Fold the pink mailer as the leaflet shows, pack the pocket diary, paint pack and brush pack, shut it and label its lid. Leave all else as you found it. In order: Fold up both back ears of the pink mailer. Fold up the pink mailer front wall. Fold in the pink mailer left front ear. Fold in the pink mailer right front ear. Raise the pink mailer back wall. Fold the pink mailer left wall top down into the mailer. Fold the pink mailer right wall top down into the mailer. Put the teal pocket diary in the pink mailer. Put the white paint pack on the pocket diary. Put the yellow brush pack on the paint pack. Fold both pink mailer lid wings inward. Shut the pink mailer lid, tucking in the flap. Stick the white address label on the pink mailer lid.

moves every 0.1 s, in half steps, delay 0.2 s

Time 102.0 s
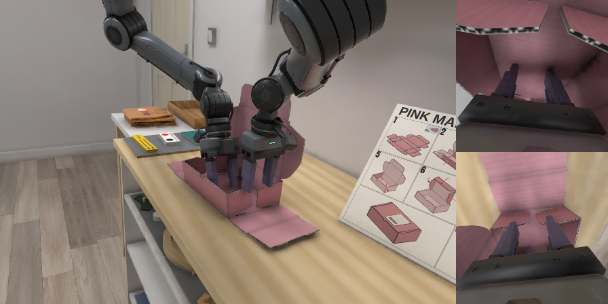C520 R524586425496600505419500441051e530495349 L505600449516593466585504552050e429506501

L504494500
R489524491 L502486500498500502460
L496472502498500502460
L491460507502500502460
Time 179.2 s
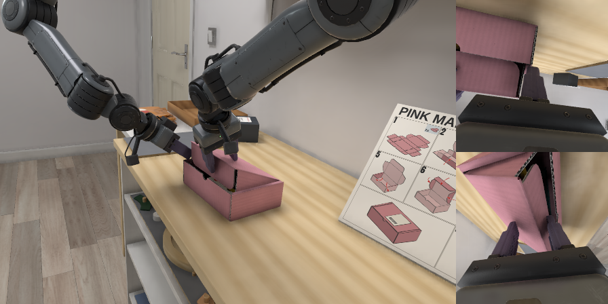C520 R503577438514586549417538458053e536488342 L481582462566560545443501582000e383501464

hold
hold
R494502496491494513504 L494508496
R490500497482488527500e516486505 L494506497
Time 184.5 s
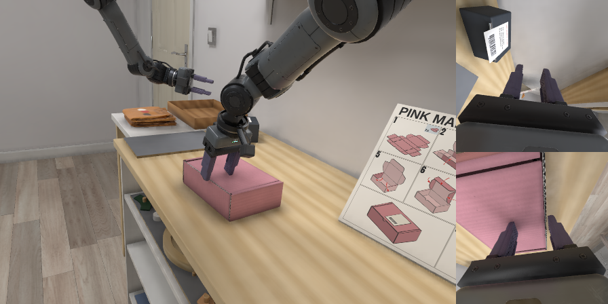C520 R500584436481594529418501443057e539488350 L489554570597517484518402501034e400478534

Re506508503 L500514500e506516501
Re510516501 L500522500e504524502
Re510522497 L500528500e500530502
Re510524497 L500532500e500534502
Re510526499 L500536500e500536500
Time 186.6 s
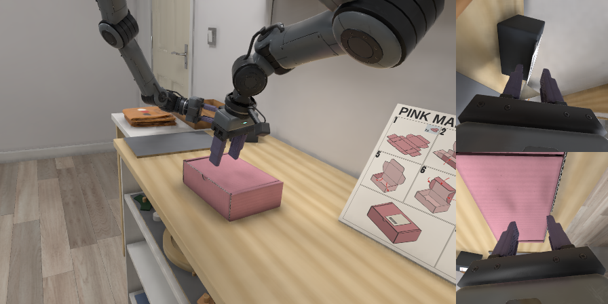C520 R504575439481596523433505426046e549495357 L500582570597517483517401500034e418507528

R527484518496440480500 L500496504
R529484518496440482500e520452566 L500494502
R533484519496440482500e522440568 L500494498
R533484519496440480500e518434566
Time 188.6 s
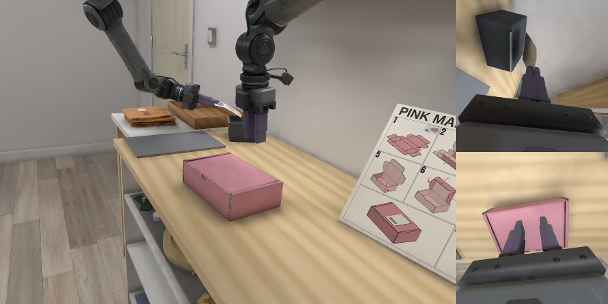C520 R522565449509599506557500418030e556468391 L494569568597517483517401500000e401493536

L462492402
L460494402
L460494402
L462494402
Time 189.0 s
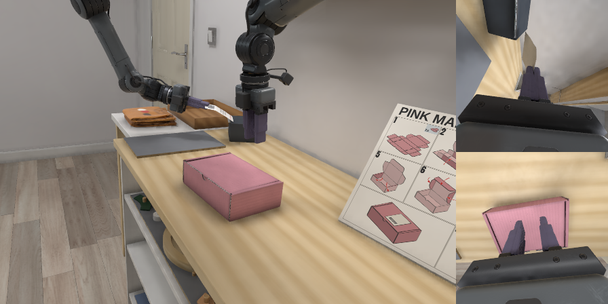C520 R522565449509599506557500418030e556468391 L486568548597517483518402500000e390485537

L466494409
L467496413
L472496409
L478496402
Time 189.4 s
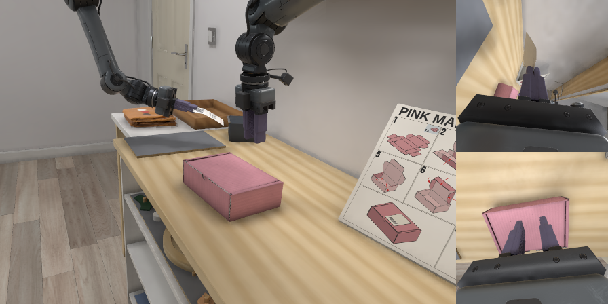C520 R522565449509599506557500418030e556468391 L478566526597517483518402500000e384481536

L489498397500496500500
L501498396500492500500e494532475
L515500399500486498500e497548466
L526502406500480498500
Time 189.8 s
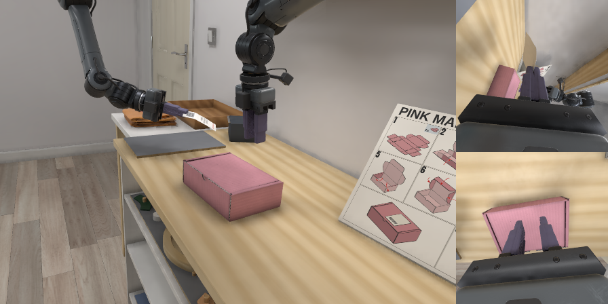C520 R522565449509599506557500418030e556468391 L473566505597517485518402500000e381483533

L534504413498480500500
L537504419498482500500
L543504421500480500500
L545506416500480500500
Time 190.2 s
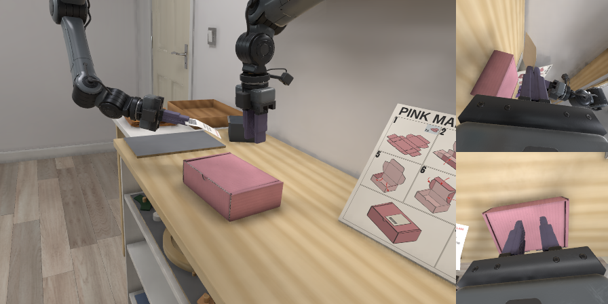C520 R522565449509599506557500418030e556468391 L478566484599517497517401503000e380495523

L548506410500480500500
L548506412500478500500
L548504414500478500500
L548504414500480502500
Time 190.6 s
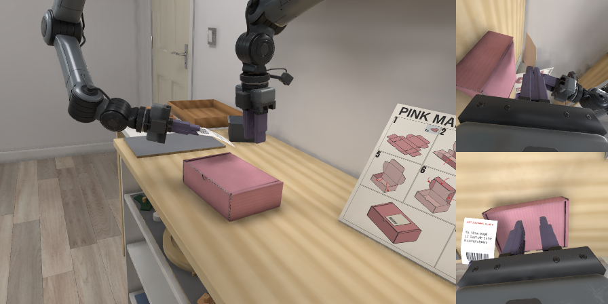C520 R522565449509599506557500418030e556468391 L487567466598516512516401506000e382511503

L545504422500480502500e544540389
L540504431500482500500e545528397
L533504443500486500500
L524504454498490500500
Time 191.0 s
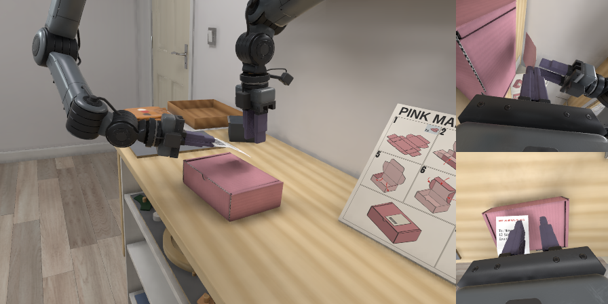C520 R522565449509599506557500418030e556468391 L498568447594517528515402508000e390522478

L512502475500494500500
hold
L500500502
hold
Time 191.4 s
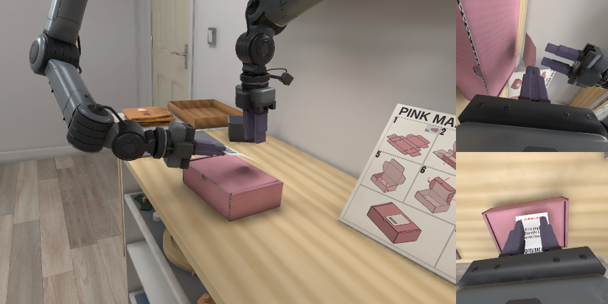C520 R522565449509599506557500418030e556468391 L503569437592517536514401509000e396524462

R500504500 L500502498
R502530502500502502500 L498514498
R504558504 L496526500498502500500
R504566502500502500500 L492532497
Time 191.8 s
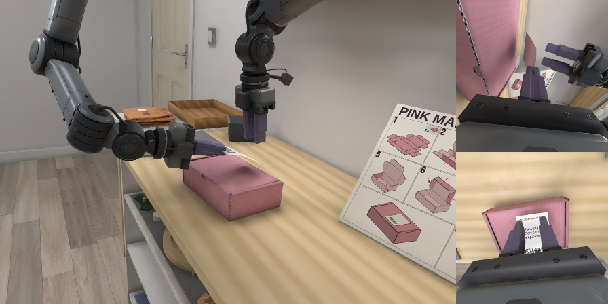C520 R522565449509599506557500418030e556468391 L503569437592517536514401509000e396524462

R506560504 L492532497
R506548503500502500500 L493532493
R504536500 L493532493
R502522500502502500500 L492530495
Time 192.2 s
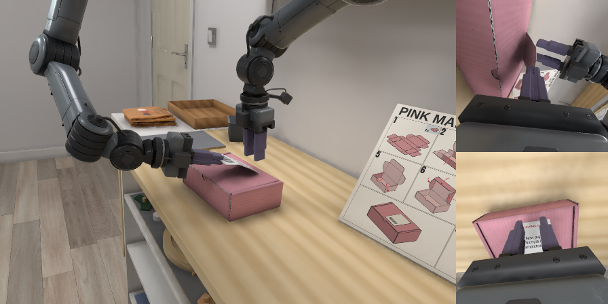C520 R523578450508599505556500417030e553476391 L502575437592517535514402510000e397524460

R500516500 L494524497
R500510500 L498514498
R500506502 L500506500500500500510
L500498500
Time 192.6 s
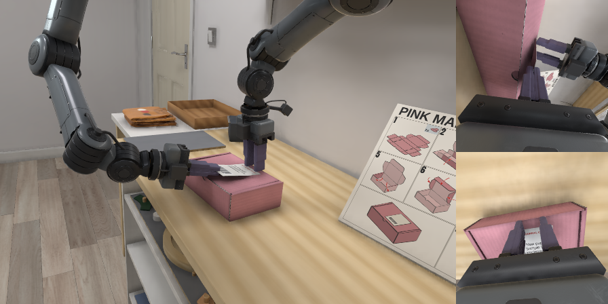C520 R524584450508600506555500416030e552479391 L501581436592517535514401510000e399524456

L500496500
hold
L496498498
L484496495
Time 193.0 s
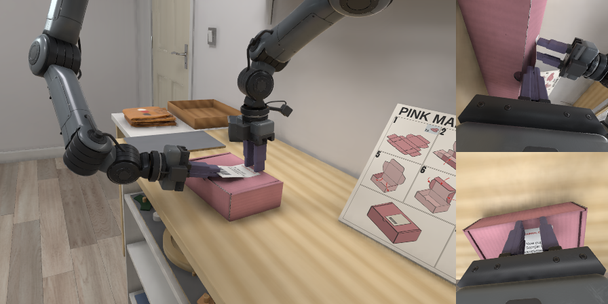C520 R524584450508600506555500417030e552479391 L501582436592517535514401510003e399524456

L469494487
L459494484
R500506500 L463494485
L473506484500508500500e476492496
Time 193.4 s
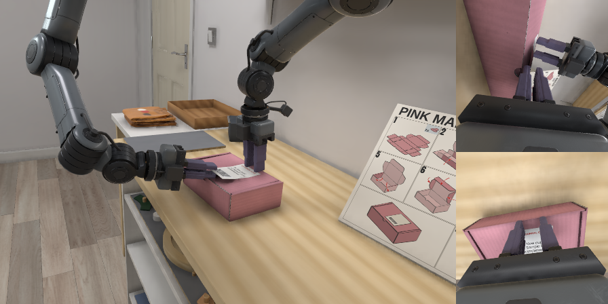C520 R524584450508600506555500417030e552479391 L497581434592517535514402510010e397524456

L488520481498516500500
L500528480498520498500
R498506500 L512528481498522498500
R487506493 L517522489498516498500
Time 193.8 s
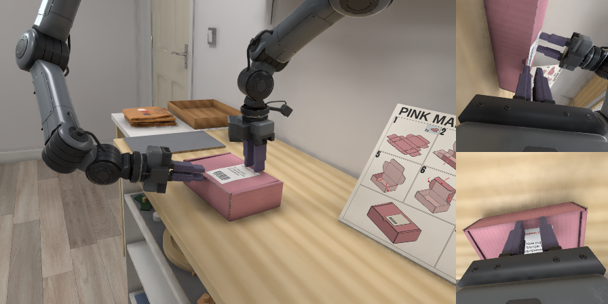C520 R524584450508600506555500417030e552479391 L492583430594517529515402510010e393522456

R475508484 L516512501
R464508475e496506500 L508504501
R460508473 L504502500498500502500
R456510470
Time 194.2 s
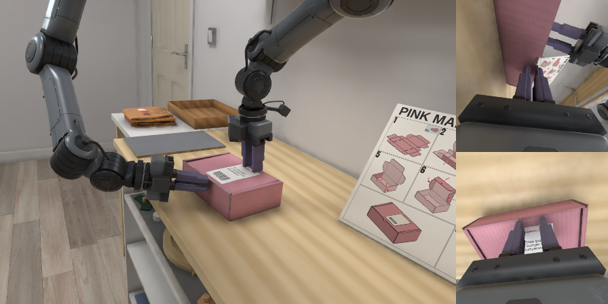C520 R522584450509599506555501416030e552480391 L495587428597515519514401509010e396524459

R460508473
R456510470
R460510473
R456510470
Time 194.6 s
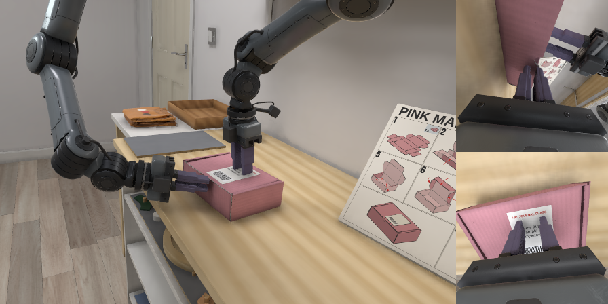C520 R514585445509599507555501416030e551481390 L495587428597516519514402510010e396524459

R458510470
R458510472
R466510477
R475510484
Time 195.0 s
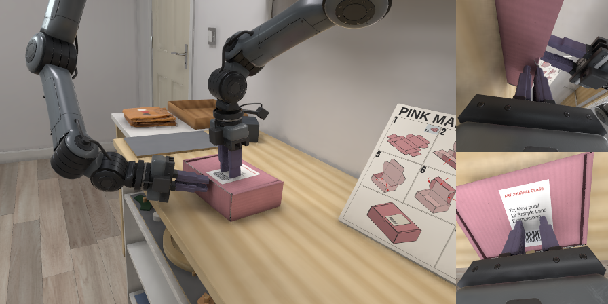C520 R507585440510599507555501416030e550484389 L495587428597516519514402510010e396524459

hold
hold
hold
R495488494 L487496491
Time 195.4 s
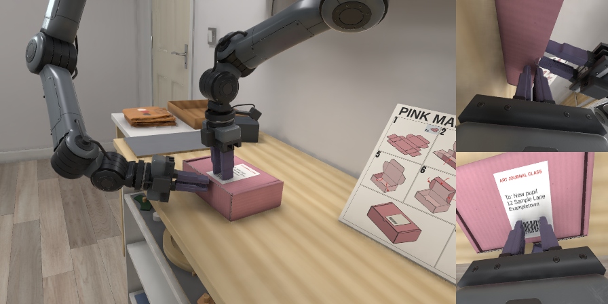C520 R504585438509599507555501416030e549485389 L495587428597516519514402510010e396524459

R499466492 L471490483500500500530
R521456488500506502500 L455484484
R538462479502514504500 L450480498
R553472468505524506500 L448472522
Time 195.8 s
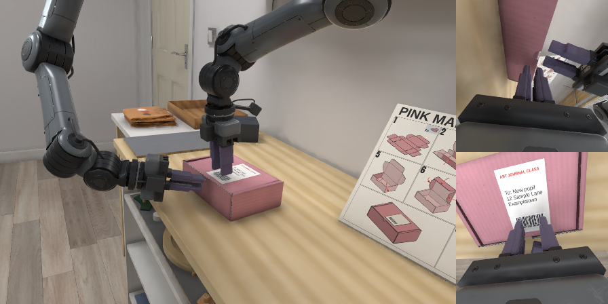C520 R503580436508599506554501416030e550484389 L491586426597516519514402510010e394523458

R566478461507532509500e538468403 L444466545
R572480456507534511500e533464390 L445464558
R576480454507534513500 L449464562
R574482454507534511500 L453468556
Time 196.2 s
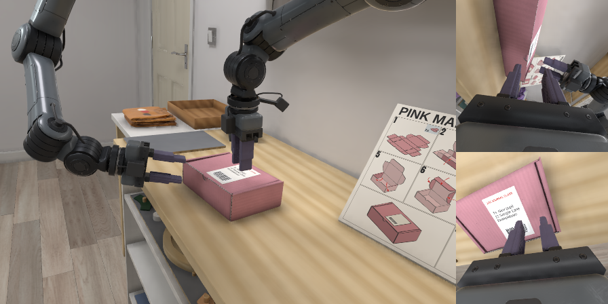C520 R516574429504600509537507407030e558477374 L479579432597517519515402510040e384519466

R568484458507530509500 L460472547
R557488463505526508500 L467478539
R545490472503520506500 L475482532
R525494486502510502500 L486490519
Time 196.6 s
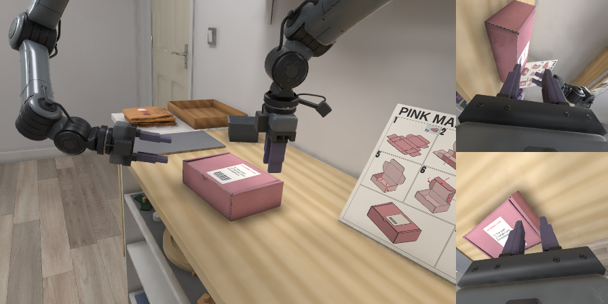C520 R532570419499599514513514402030e561470350 L469572444597517518515402510040e375513480

R508498497502504500500
hold
hold
hold
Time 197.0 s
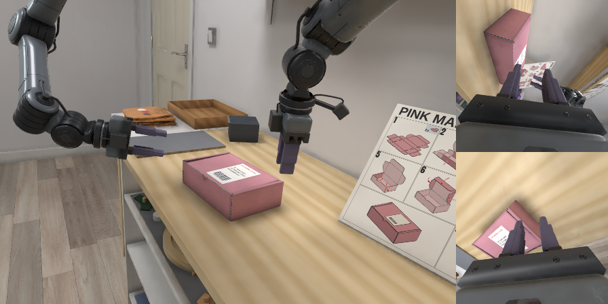C520 R536569416498599516505516401030e560468342 L467571447597516519515402510040e372511484

hold
L500500500
hold
hold
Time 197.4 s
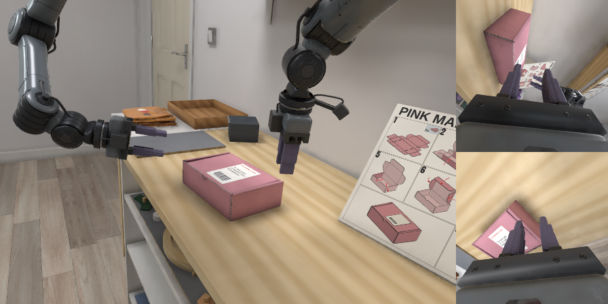C520 R536569416498599516505516401030e560468342 L467571447597516519514402510040e372511484

hold
hold
hold
hold
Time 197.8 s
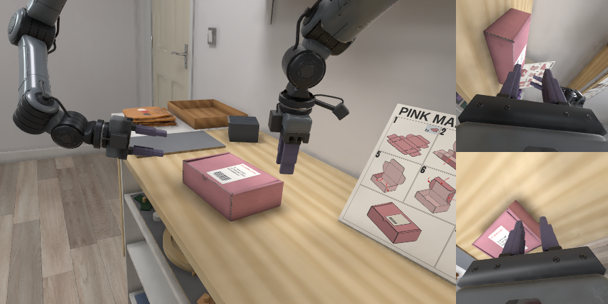C520 R536569416498599516505516401030e560468342 L467571447597516519514402510040e372511484

done
